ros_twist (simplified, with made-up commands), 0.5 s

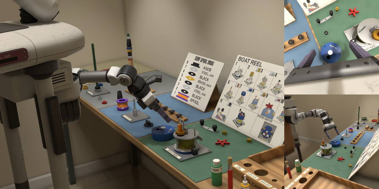R 671 -24 105, 53 -28 -80, -46 -89 0, 110. Camera -443 -1269 744, 60 74 -31, 76 -65 -8

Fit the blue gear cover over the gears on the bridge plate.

twist: {linear: {x: 0.007, y: 0.021, z: -0.087}, angular: {x: 0.00, y: -0.02, z: -0.22}}
gripper: {position: 0.110}
